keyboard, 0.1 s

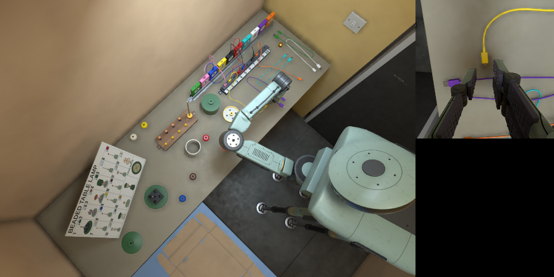R 359 1362 536, 2 100 2, -77 0 64, 24. Base. Camera 1440, 1 97 23, 100 -1 0

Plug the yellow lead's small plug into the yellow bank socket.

> f3 s1 q1
